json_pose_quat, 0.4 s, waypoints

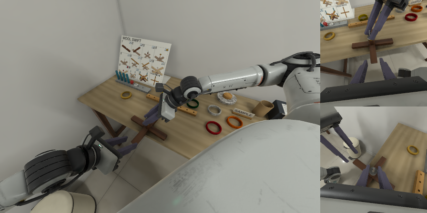R 431 -145 73, 38 53 -76, 81 -59 -1, 30. L 377 -34 49, 29 -60 -74, -90 -43 0, 46. Base. Head -32 47. Camera 138 -42 489, 58 -36 -73, -52 -85 0
{"right": {"position": [0.431, -0.145, 0.073], "rotation": [0.159, -0.837, -0.425, -0.306], "gripper": 0.030}, "left": {"position": [0.377, -0.034, 0.049], "rotation": [0.190, 0.791, -0.497, 0.303], "gripper": 0.046}, "base": [0.000, 0.000, 0.000], "head": [-0.550, 0.818]}

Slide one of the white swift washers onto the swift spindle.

{"right": {"rotation": [0.159, -0.837, -0.425, -0.305], "gripper": 0.044}, "left": {"position": [0.378, -0.034, 0.049], "rotation": [0.189, 0.792, -0.494, 0.304]}, "head": [-0.548, 0.818]}
